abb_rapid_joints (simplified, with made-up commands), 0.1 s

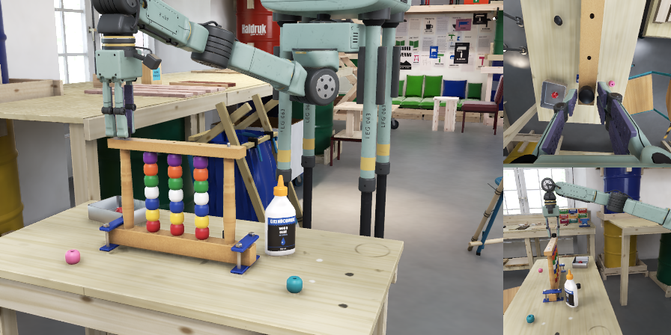R joints 34 108 -90 36 -79 105 -92, 877 -177 254, 0 0 -100, 99 10 0, 34. Torso joints 612. Camera 1731 499 414, -88 -41 -23, -42 91 0
MoveAbsJ [34.2,107.9,-89.8,36.4,-79.4,104.5,-92.4], v10, fine, tool0;
g_MoveTo 33.6;
Set_torso [612.0];

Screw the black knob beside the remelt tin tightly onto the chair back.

MoveAbsJ [34.4,107.6,-88.8,36.7,-80.3,104.8,-123.7], v40, fine, tool0;
